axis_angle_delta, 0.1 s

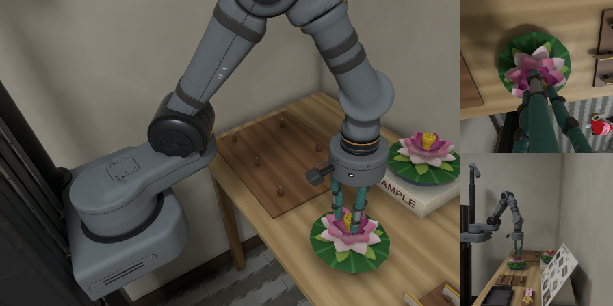R 471 -155 111, 0 0 -100, 57 -82 -1, 34. Base. Camera 107 -494 699, 27 73 -62, 88 -45 -15

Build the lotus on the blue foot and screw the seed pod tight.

position: 0.0 0.0 0.0; rotation: 0.01 -0.01 1.00 26.0
